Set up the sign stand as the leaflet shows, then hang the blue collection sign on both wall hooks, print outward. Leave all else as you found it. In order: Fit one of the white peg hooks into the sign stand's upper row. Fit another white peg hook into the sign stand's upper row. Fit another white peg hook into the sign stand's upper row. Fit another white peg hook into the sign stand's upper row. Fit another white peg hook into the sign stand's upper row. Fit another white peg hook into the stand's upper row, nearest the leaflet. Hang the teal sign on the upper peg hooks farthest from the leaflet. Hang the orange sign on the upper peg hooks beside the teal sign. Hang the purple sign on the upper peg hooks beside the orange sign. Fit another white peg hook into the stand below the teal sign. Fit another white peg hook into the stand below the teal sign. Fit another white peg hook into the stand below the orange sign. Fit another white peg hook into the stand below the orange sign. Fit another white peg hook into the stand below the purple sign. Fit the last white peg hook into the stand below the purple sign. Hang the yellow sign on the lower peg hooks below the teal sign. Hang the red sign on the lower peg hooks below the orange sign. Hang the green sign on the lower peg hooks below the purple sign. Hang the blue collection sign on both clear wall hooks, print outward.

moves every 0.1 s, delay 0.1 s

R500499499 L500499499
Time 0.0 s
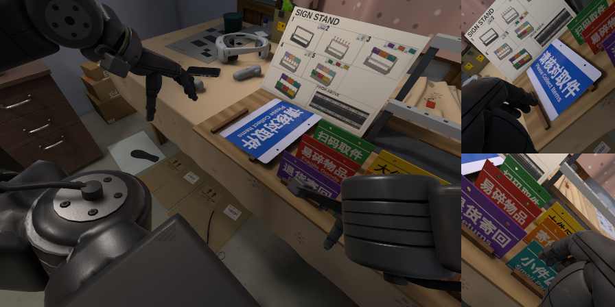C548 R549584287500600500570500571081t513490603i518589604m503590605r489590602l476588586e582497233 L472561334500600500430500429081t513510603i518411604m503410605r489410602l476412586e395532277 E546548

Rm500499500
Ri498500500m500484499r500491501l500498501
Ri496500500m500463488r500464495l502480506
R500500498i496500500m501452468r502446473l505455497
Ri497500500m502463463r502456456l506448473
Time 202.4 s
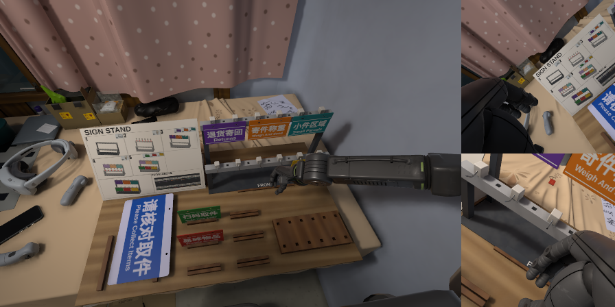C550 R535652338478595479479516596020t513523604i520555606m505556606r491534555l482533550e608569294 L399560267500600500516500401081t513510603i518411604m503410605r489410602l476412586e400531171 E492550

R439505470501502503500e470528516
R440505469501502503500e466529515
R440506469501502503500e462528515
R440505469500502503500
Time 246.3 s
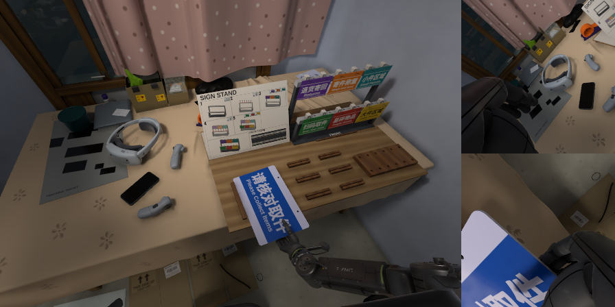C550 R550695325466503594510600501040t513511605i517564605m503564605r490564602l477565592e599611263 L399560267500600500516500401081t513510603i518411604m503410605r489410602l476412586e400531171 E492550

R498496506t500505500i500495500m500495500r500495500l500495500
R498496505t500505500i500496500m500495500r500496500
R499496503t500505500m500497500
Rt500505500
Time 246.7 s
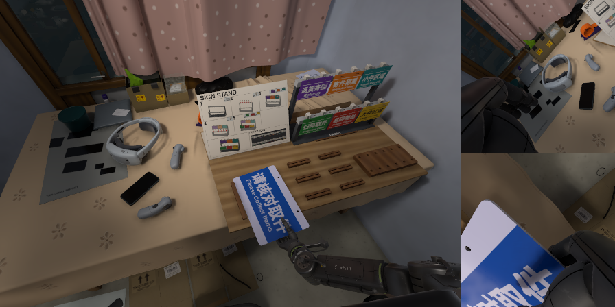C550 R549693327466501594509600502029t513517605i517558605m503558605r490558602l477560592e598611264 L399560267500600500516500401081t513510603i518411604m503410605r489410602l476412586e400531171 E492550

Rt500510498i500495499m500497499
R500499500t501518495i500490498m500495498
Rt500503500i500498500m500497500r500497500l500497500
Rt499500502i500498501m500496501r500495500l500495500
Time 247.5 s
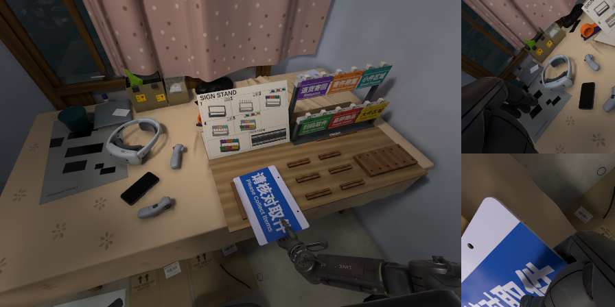C550 R549693327466501594509600502011t513527604i517551605m503551605r490553602l477554592e598611264 L399560267500600500516500401081t513510603i518411604m503410605r489410602l476412586e400531171 E492550

Ri500495500m500497500r500495500l500495500
Rt500504500i500495500m500501500r500495500l500495500
Rt500504500i500495500r500495500l500495500
Rt500504500i501500500r500496500l500496500
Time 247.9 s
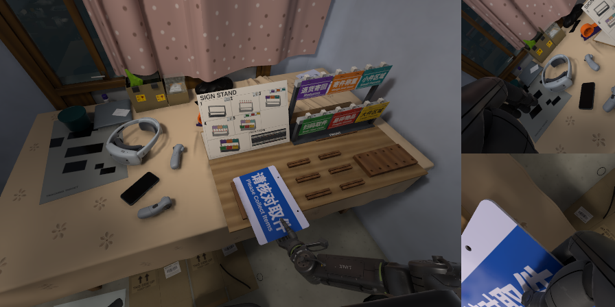C550 R549693327466501594509600502002t513532604i517546606m503548606r490546602l476547592e598611264 L399560267500600500516500401081t513510603i518411604m503410605r489410602l476412586e400531171 E492550

Rt500502499i500498499m500499499r500496500l500496500
Rt502518492i499489495m500493497r500497499l500496500
R500499500t505533480i498479490m501489495r501494497
R500493500t507540470i498474485m501488494r501492496
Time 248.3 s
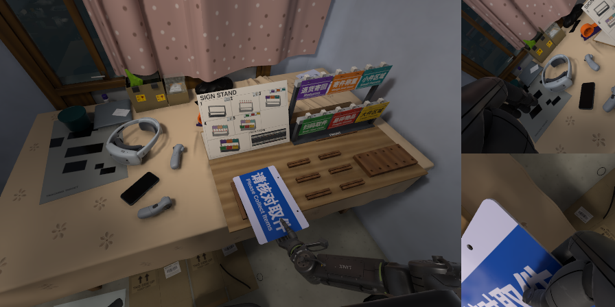C550 R549693327466501594509600502000t513534604i517545605m503547605r489544603l476543592e598611264 L399560267500600500516500401081t513510603i518411604m503410605r489410602l476412586e400531171 E492550

R501485500t507538472l502497499
R502475500i498473484r501494497
R503466500t505537473
R506461501
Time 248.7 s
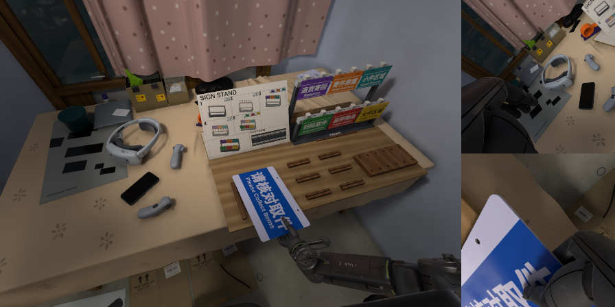C550 R549689327466501594509600502000t514536603i518545606m505543603r489541601l477540591e601608264 L399560267500600500516500401081t513510603i518411604m503410605r489410602l476412586e400531171 E492550

R510460502501500500500r501496499
R514462503504498497500
R518463504507496494500
R526458506510495491500
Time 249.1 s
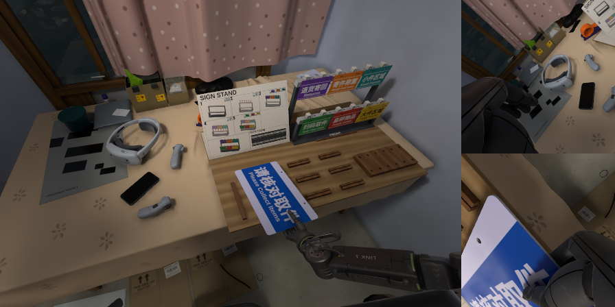C550 R552675328466501594510599502000t514536603i517545606m505543603r489540602l478539591e610599265 L399560267500600500516500401081t513510603i518411604m503410605r489410602l476412586e400531171 E492550

R533451508511494490500r501495498
R538446509512494489500
R540444509512494489500
R540443509512494488500
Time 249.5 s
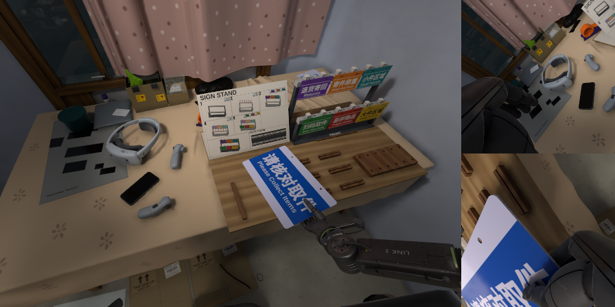C550 R564656331458494591523596517000t514536603i517545606m505543603r489539602l478539591e619587263 L399560267500600500516500401081t513510603i518411604m503410605r489410602l476412586e400531171 E492550

R541442509512494488500
R541442509512494489500
R540442510512494489500
R540443510512494489500
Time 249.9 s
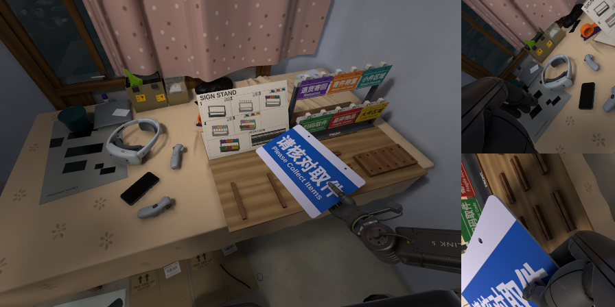C550 R578636334451489586534588531000t515536603i517545606m505543603r489539602l478539591e627567260 L399560267500600500516500401081t513510603i518411604m503410605r489410602l476412586e400531171 E492550

R540443509512494489500
R540443509512494489500
R540442509512494488500
R540442509512494488500e498457481
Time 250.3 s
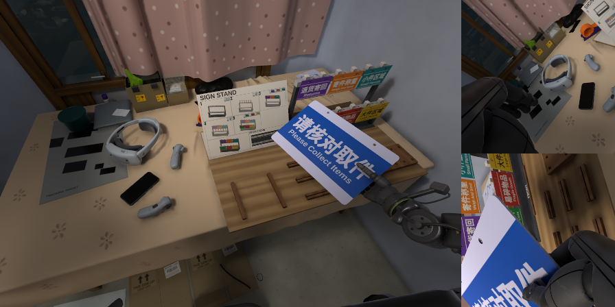C550 R592616338442484580543578546000t515536603i517545606m505543603r489539602l478539591e629548256 L399560267500600500516500401081t513510603i518411604m503410605r489410602l476412586e400531171 E492550

R540442509511494489500e496462481
R540443509511494489500t503538472i498472483m499493496e494465484
R540443509511494489500e493468487
R539443509511494489500
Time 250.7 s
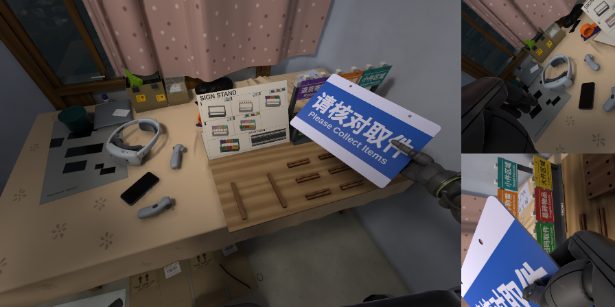C550 R606595342434483573549564559000t514536603i517545606m504542603r489538601l478539591e628533250 L399560267500600500516500401081t513510603i518411604m503410605r489410602l476412586e400531171 E492550

R538443509511494489500
R535449508510495490500m501495498
R530456507509496492500
R522467505507497494500
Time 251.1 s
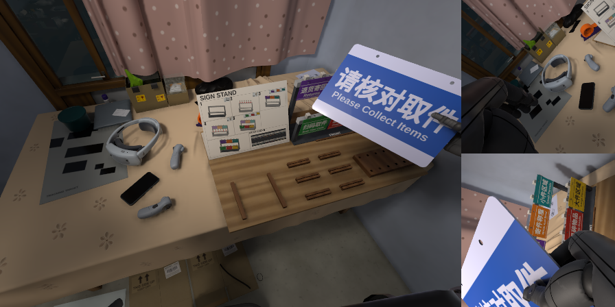C550 R619577345427483566552549570000t514536603i517545606m503542603r489538601l478539591e625524247 L399560267500600500516500401081t513510603i518411604m503410605r489410602l476412586e400531171 E492550

R515477503505498496500
R508486502
R504494501502500499500
Rt503537473m501494497
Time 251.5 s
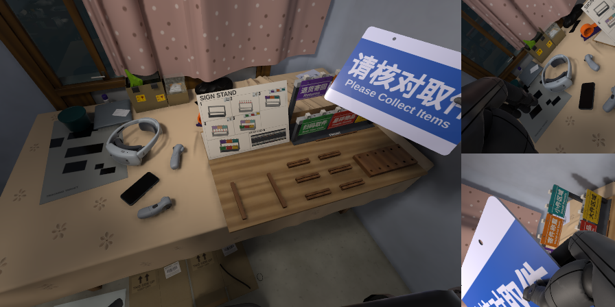C550 R624569346424484563552543573000t514536603i517545606m503542603r489538601l478539591e624522247 L399560267500600500516500401081t513510603i518411604m503410605r489410602l476412586e400531171 E492550

R499499499
hold
E498498
E482486
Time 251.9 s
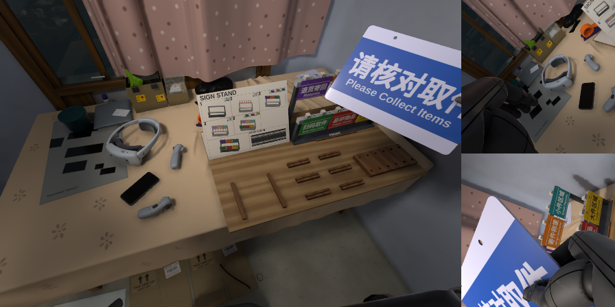C550 R624569346424483563553542574000t514535603i517545606m504542603r489538601l478539591e624522247 L399560267500600500516500401081t513510603i518411604m503410605r489410602l476412586e400531171 E492550

E453464
E419438
E393418
E381410
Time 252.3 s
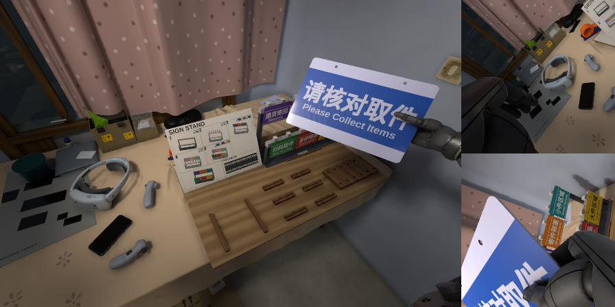C540 R596573368412483545535542583000t514535603i517545606m504542603r489538601l478539591e618525271 L393563241500600500537500407081t513510603i518411604m503410605r489410602l476412586e415535147 E479540

E388415
E412433
E447459
hold
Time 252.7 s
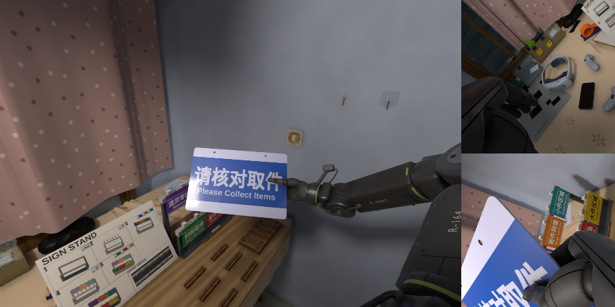C522 R530580392402483506498542591000t514535603i517545606m504542603r489538601l478539591e590533312 L397571193500600500572500431081t513510603i518411604m503410605r489410602l476412586e455543117 E455522

hold
Rt502537473i498472482m500493496
hold
hold
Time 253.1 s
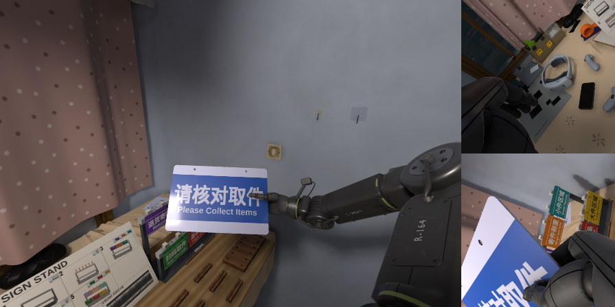C518 R516582393401483497490542590000t514535603i517544606m505542603r489538601l478539591e582535319 L400573184500600500578500437081t513510603i518411604m503410605r489410602l476412586e465544113 E450518

hold
B501499499
B505496493
B512489482
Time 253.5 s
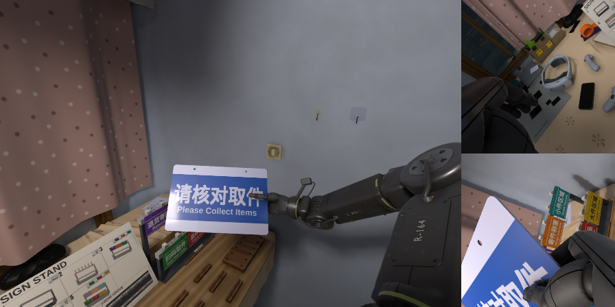C518 R515582393401483497490542590000t514535603i517544605m505542603r489538601l478539591e582535320 L400573184500600500578500437081t513510603i518411604m503410605r489410602l476412586e465544113 E450518

B521481470
B529473459
B535467449
B540461442
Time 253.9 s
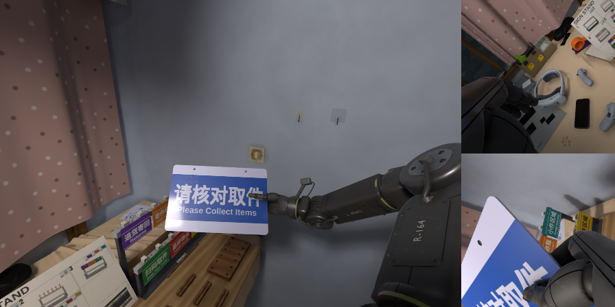C518 R515582394401483497490542590000t514535603i517544605m505542603r489538601l478539591e580535320 L400573185500600501578500437081t513510603i518411604m503410605r489410602l476412586e467544112 E450518

R501501503 B544457436
B547455431
B548455429
B547455431
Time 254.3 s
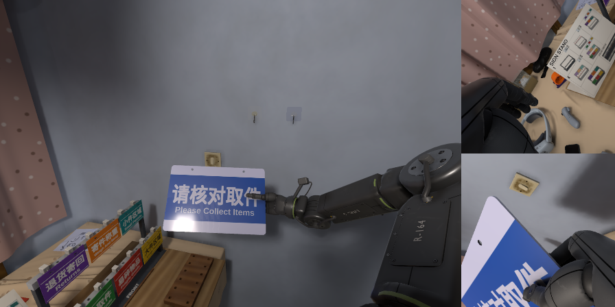C518 R511583393402482497489543590000t514535603i517544605m505542603r489538601l478539591e570536316 L396571183499600500578501437081t513510603i518411604m503410605r489410602l476412586e457545107 E450518

B544457436
R493499498500500500500 B540461442
R506501500t501537474r502496498 B535465448
B529471456
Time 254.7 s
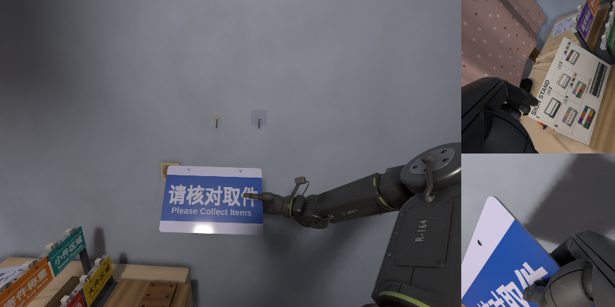C518 R511582392401484497490543590000t514535603i517544605m505542603r489538601l478539591e578535317 L396574183501600500578499437081t513510603i518411604m503410605r489410602l476412586e462544108 E450518

B522478467
B514486479
Rr500497498 B506494491
hold
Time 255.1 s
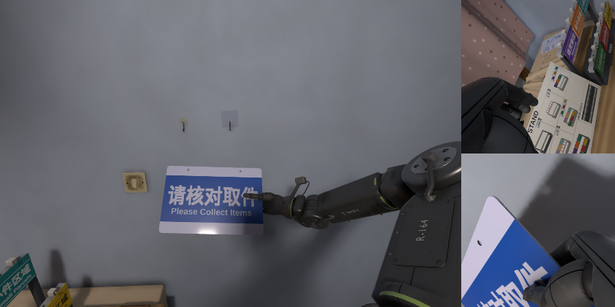C519 R509583391401483496489543590000t514535603i517544605m505542603r491539601l478539591e574534315 L394572181500600499578500437081t513510603i518411604m503410605r489410602l476412586e455545109 E450518

hold
hold
hold
hold
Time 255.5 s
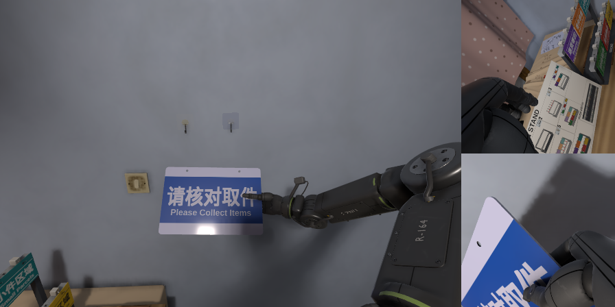C518 R509581392401483496490542590000t514535603i517544605m505542603r490539601l478539591e575535320 L394573183500600500578500437081t513510603i518411604m503410605r489410602l476412586e455545114 E450518

hold
hold
hold
hold
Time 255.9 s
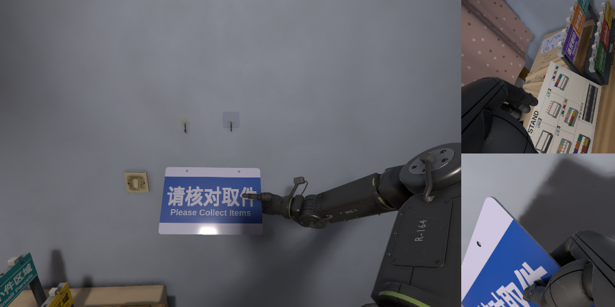C518 R509582392401483496490543590000t514535603i517544605m505542603r490539601l478539591e575535318 L394573183500600500578500437081t513510603i518411604m503410605r489410602l476412586e454545112 E450518

hold
hold
R496502502
R496498502500500500500 L497503500500500500500
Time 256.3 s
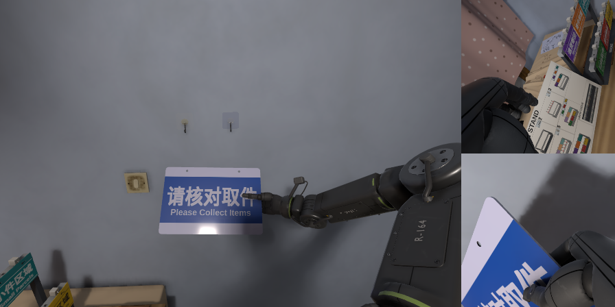C518 R509582392401483496490543590000t514535603i517544605m505542603r490539601l478539591e575536319 L394573183500600500578500437081t513510603i518411604m503410605r489410602l476412586e454544112 E450518

R495493506501500500500
R493485516502500499500
R489478529503500499500 L497501499
R487471539504500498500
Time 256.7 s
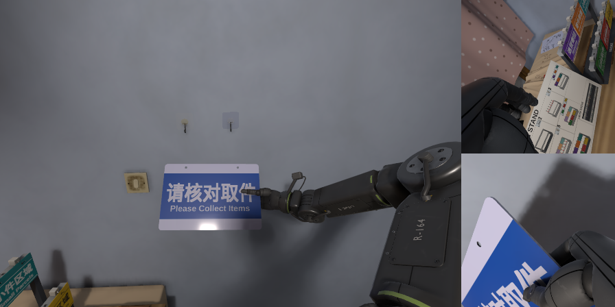C518 R508580395401484496489542590000t514535603i517544605m505542603r490539601l478539591e574535319 L394574183500600500578500437081t513510603i518411604m503410605r489410602l476412586e454545112 E450518

R485469543505501498500
R487471541504501498500
R490475535503501499500
R493480528
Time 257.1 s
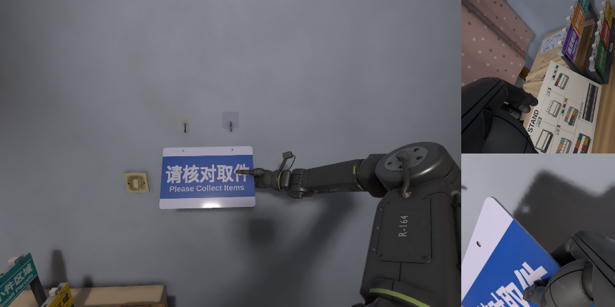C518 R504569408401487495490537592000t514535603i517544605m505542603r490539601l478539591e569537324 L394574183500600499578500437081t513510603i518411604m503410605r489410602l476412586e454545112 E450518

R495484523
R496489517
R496494511
hold
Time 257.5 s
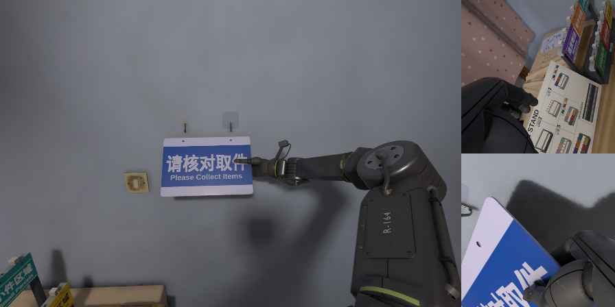C518 R503563417401487495490536593000t514535603i517544605m505542603r490539601l478539591e563537329 L394574183500600500578500437081t513510603i518411604m503410605r489410602l476412586e454545112 E450518

hold
hold
hold
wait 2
R496502501
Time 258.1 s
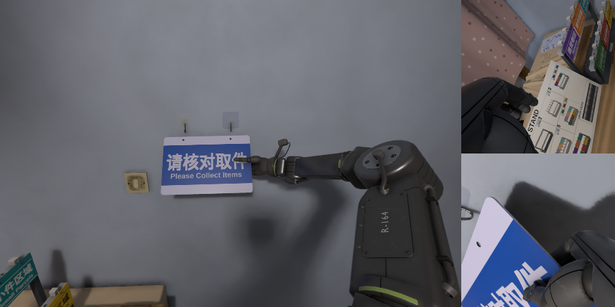C518 R503562418401487495491536593000t514535603i517544605m505542603r490539601l478539591e562537329 L394574183500600499578500437081t513510603i518411604m503410605r489410602l476412586e454545112 E450518

R494502501t501537474i497472482r500498499
hold
hold
Rr501496498
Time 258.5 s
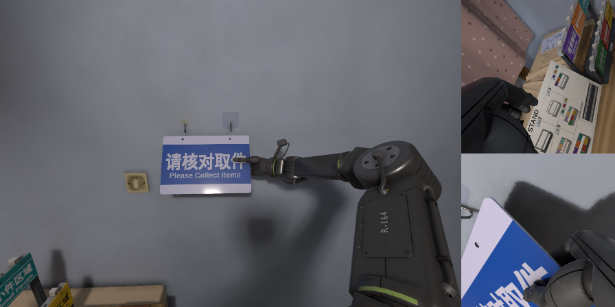C518 R502562418401487495491536593000t513535603i518544605m505543603r490540601l478539591e562538329 L394574183500600499578500437081t513510603i518411604m503410605r489410602l476412586e454545112 E450518

hold
hold
R498495502499500500500
R499489503
R500482503498499500500
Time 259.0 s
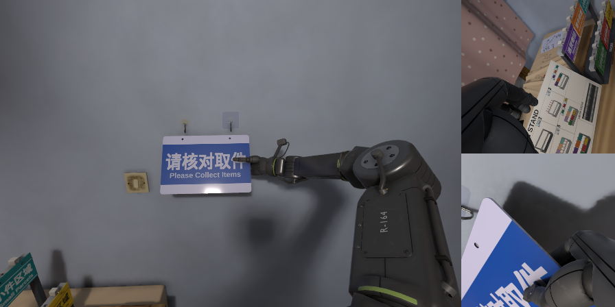C518 R502561418401487495491536593000t513535603i518544605m505543603r490540601l478539591e562537329 L394574183500600499578500437081t513510603i518411604m503410605r489410602l476412586e454545112 E450518

R501479503497499500500
R501481505
R500486507498500500500
R498491509
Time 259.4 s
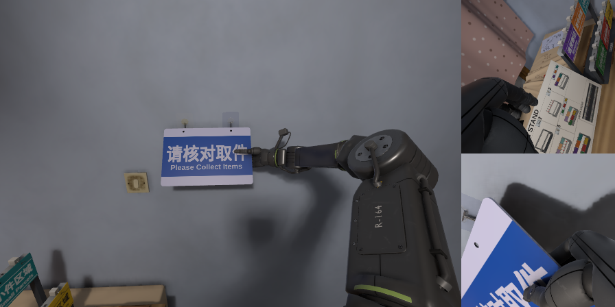C518 R503555420401488495490539592000t513535603i518544605m505543603r490540601l478539591e559533329 L394574183500600499578500437081t513510603i518411604m503410605r489410602l476412586e454545112 E450518

R497495510
R497499508
R497502506
R498503503
